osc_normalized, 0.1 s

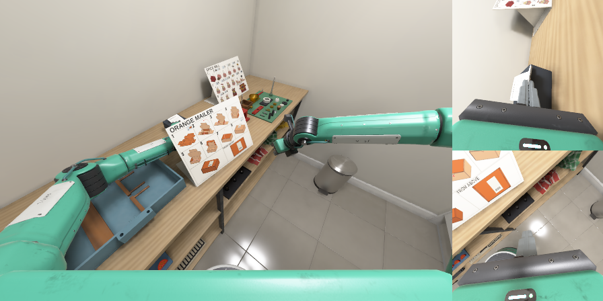R 599 -228 1003, 40 14 -91, 34 -94 0, 0. L 890 269 944, 97 11 -21, -18 -23 -96, 0. Base. Head 0 46. Camera 136 -1 1495, 70 0 -72, 0 -100 0

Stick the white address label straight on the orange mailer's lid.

[0.000, 0.000, 0.000, 0.000, 0.000, 0.000, 1.00, 0.000, -0.006, 0.037, 0.000, 0.000, 0.000, 0.99, 0.000, 0.000, 0.000, 0.000, 0.000]
